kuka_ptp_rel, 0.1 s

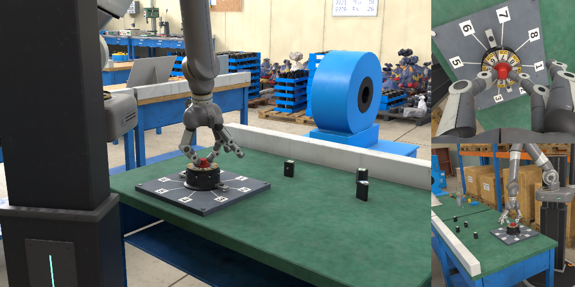R joints 72 28 24 143 -21 7 21, 322 -234 103, 18 2 -98, 58 -81 9, 20, tips 0 -23 175, 30 95 176, 0 20 178, -30 108 170. Torso joints 836. Base. Camera -995 -504 512, 95 17 -26, 17 -98 -1

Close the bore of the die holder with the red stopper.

PTP_REL {A1 1.42, A2 -0.86, A3 1.45, A4 0.10, A5 0.09, A6 1.15, A7 -0.65}
GRIP(21.2)
SET_thumb({thumb_x 0.0, thumb_y 3.3, thumb_z -1.0})
SET_middle({middle_x 0.0, middle_y -4.4, middle_z -0.1})
